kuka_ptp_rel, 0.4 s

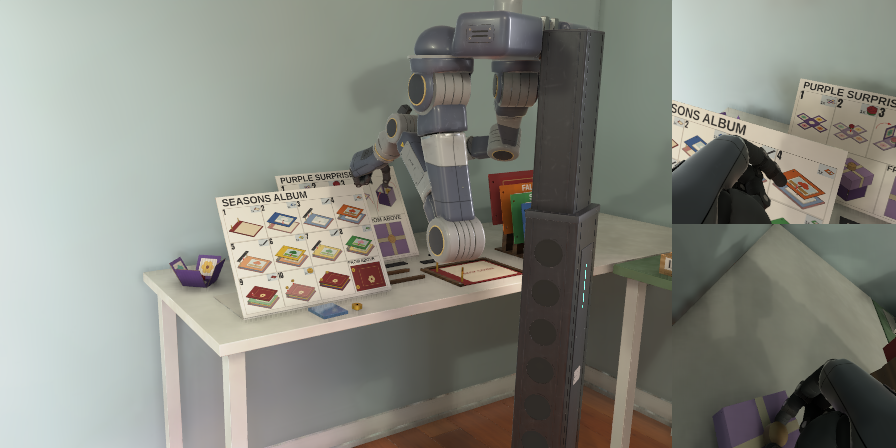R joints 59 57 -82 44 26 -87 118, 431 -586 71, 1 -1 -100, -56 -83 0, 7, tips 15 30 124, 16 61 125, 6 44 69, -10 40 61, -21 40 55. L joints -30 -11 -4 139 -8 -75 59, 357 21 291, 19 -60 -78, -96 -26 -3, 33, tips 15 -14 124, 15 -80 125, 7 -44 74, -10 -41 66, -22 -39 60. Torso joints 671. Base. Camera -550 1456 568, 56 -80 -22, -82 -58 0

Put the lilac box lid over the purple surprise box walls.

R: PTP_REL {A1 14.80, A2 -0.11, A3 -8.48, A4 23.06, A5 -6.84, A6 3.25, A7 -2.42}
R: GRIP(0.0)
R: SET_middle({middle_x 0.1, middle_y 0.2, middle_z -4.6})
R: SET_ring({ring_x -0.8, ring_y 0.8, ring_z -4.1})
R: SET_little({little_x -1.1, little_y 1.4, little_z -2.7})
L: PTP_REL {A1 0.11, A2 0.02, A3 0.16, A4 -0.22, A5 0.26, A6 0.18, A7 -0.15}
L: GRIP(33.6)
